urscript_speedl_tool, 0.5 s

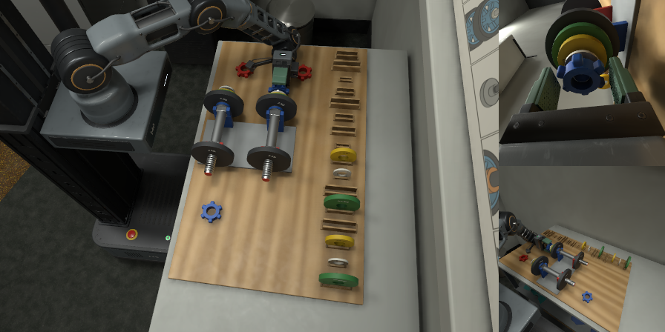R 17 911 714, -15 0 -99, -1 100 0, 67. Base. Camera 1006, -7 89 46, 100 7 0

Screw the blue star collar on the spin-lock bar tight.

speedl(in_tool([0.000, 0.000, 0.000, 0.00, 0.00, -1.84]), a=5)
rq_move(73)
set_base([0.000, 0.000, 0.000])
